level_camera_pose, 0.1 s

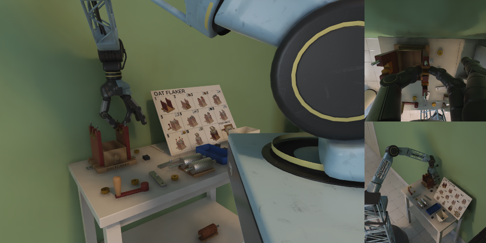R -263 202 928, -1 100 9, 84 -4 54, 11, tips 0 -18 175, 30 95 176, 0 16 177, -30 95 177. Base. Camera 1155, -1 22 98, 100 4 0
R434551482499600509584496554011t500500500i500500500m500500500r500500500 B500500500

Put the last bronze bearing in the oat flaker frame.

R434552482499600509584496554000t500519491m500469485
